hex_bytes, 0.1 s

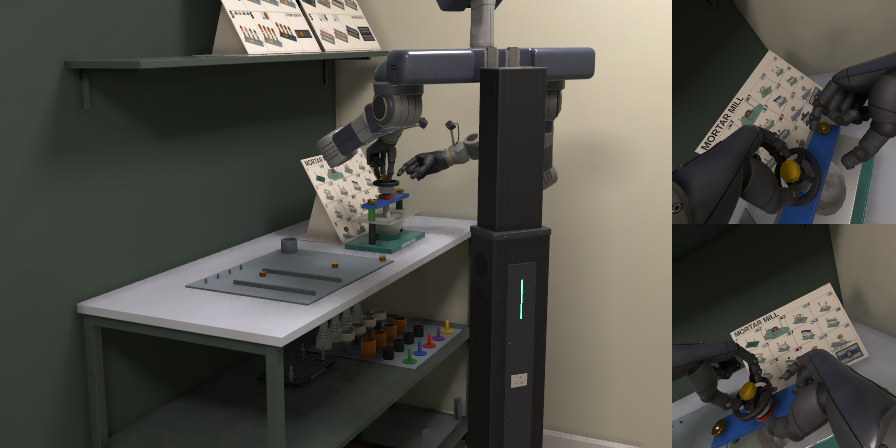R 223 427 2871, -74 48 -47, -53 0 85, 37, tips 15 11 125, 15 82 125, 6 43 75, -10 40 66, -22 39 60. L 150 425 2832, 0 100 0, 42 0 -91, 38, tips 15 -20 124, 24 -73 126, 6 -73 125, -10 -41 66, -21 -40 59. Base. Camera 644, 0 20 98, 100 1 0

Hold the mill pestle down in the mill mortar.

7F88068048008008009DA8008008008008008008008008008008008008008008008008008008008008009C6800800800800800800800800800800800800800800800800800800
